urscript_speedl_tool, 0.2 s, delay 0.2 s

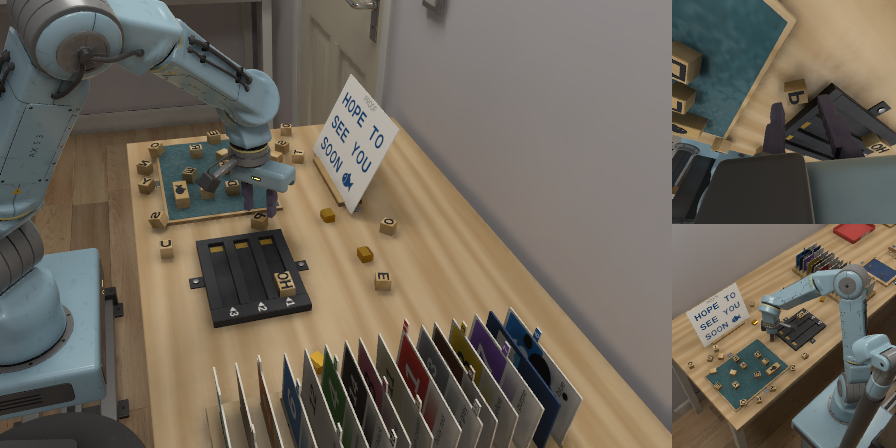R -119 595 892, 1 100 0, 91 -1 -42, 34. Camera 632, 3 58 82, 100 -5 0

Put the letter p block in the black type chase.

speedl(in_tool([0.002, 0.001, 0.053, 0.00, 0.00, -0.03]), a=5)
rq_move(134)
